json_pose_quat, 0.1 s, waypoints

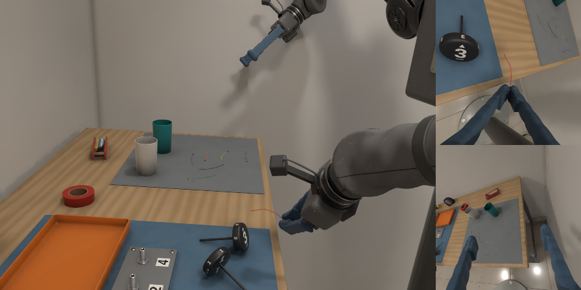R 349 -521 237, 74 7 -67, -16 -95 -28, 124. L 437 27 23, 7 -65 -76, -61 -63 48, 0. Camera 734 589 403, -25 -90 -35, -97 25 5
{"right": {"position": [0.349, -0.521, 0.237], "rotation": [0.096, -0.905, 0.128, -0.395], "gripper": 0.124}, "left": {"position": [0.437, 0.027, 0.023], "rotation": [0.316, 0.892, -0.290, 0.144], "gripper": 0.000}}

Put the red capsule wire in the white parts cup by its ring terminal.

{"left": {"position": [0.447, 0.014, 0.041], "rotation": [0.333, 0.904, -0.234, 0.135]}}
